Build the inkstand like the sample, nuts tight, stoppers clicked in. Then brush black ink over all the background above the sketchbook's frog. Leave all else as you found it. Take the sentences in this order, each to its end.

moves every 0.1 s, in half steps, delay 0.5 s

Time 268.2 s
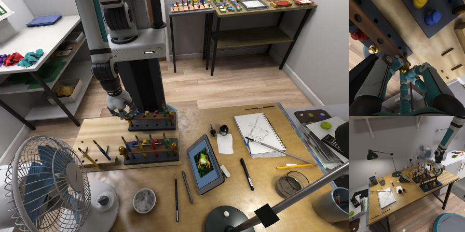C550 R439638372500600500400500505024t500485644i498514630m483513634r476500642l490484643e435489427

Rt500494501i513489509m515506509r502513505l494502501
Rm513505507r502511503l496502500
Rt500497500i509490507m511504505r501508502l496503500
Rt500499500i506490506m509501503r501506502l497503500
R500502500i504493503m507501502r501506502l497504500
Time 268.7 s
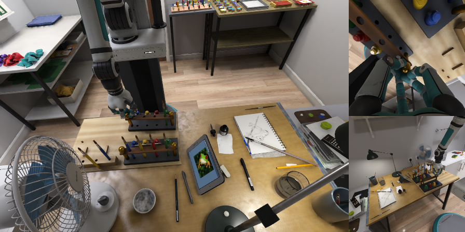C550 R440638372499600500400499507022t500485645i501514632m484511633r479495639l489485644e435489427

Rt500501500m507499502r502506502l499502500
Ri500498500m505498501r504505501
Ri498502499m504497501r505504501l501500500
Rr505502500
R499488502m501497500
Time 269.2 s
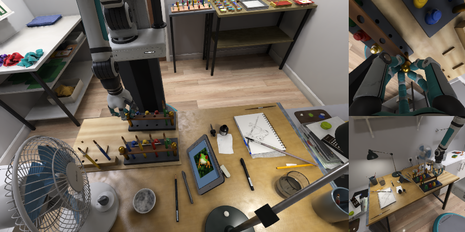C550 R440637373499600500400499507026t500478646i515504641m497519641r479506642l482488645e435489427

R499474502m499497499r504500499
R499468504i499501499m497497498r504498499
R499470504501500498500t500499500i501499500m498500499r501498499l499500500
R497480503i504495503m504502502r501502501l498502501
R498492501t500498501i506493504m507502504r501505502l497502501
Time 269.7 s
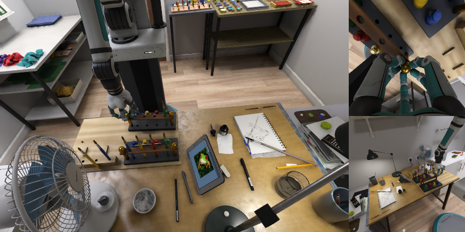C550 R440638373500600500400500506026t500479646i516501642m505519643r480512645l481489645e435489427

Ri505493504m508502504r502506502l497503501
Ri504496502m506501502
Rt500499500i503497501m504501501r501503501
hold
Ri501499501
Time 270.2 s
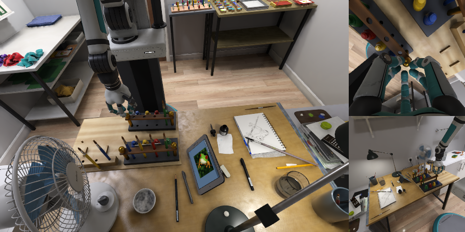C550 R440631373500600500400500506023t500479646i516501642m504517643r484512644l481490646e434486432

R498500501
hold
R498500501
hold
hold
R499482504i499500500
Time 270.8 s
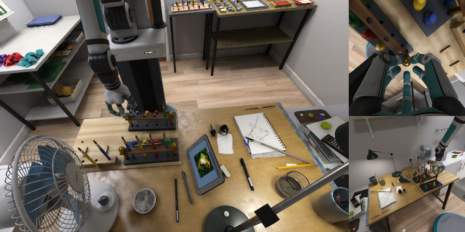C550 R440631373500600500400500506030t500477646i522493646m513519646r486518647l478493646e434486432

R498464501500498500500t500504498i494502497m497495497r504495497l505502497
R492444498500494500500t500501500i498500500m500499500r501499500l501500500
R486428492500490500500t500503499i495501498m498496498r503496498l504501498
R469422477500486500500t500507497i490503495m494492495r506492495l510503495
R454428464500482500500t500513494i482506490m489485490r511485490l518506490
R441442454500480500500t500498501i502499501m502502501r498502501l497499501
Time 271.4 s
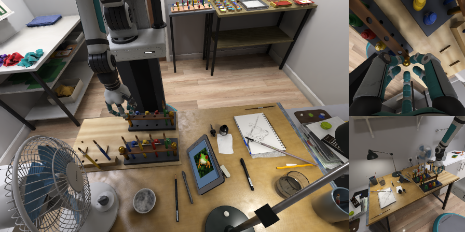C550 R440630373500600500400500506030t500477646i522493647m513519646r486519647l478493646e434486433

R431456445500478500500i510497505m505508505r494508505l491497505
R425472441500476500500t500492504m506508506
R424482440500474500500t500497502l495499503
R424488439499474502500
R424494439499476502500
